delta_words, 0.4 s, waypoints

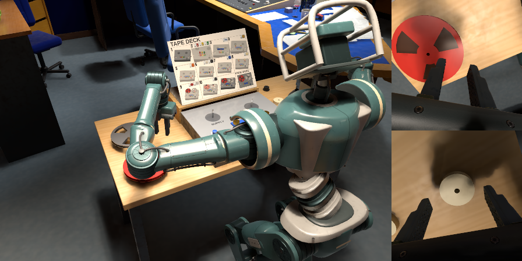R 577 787 1465, 0 100 0, 99 0 15, 74. L -138 660 910, 0 100 0, 96 0 -26, 32. Base. Camera 838, -1 59 81, 100 2 0

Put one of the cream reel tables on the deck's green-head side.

R down 34 near 1 L right 0
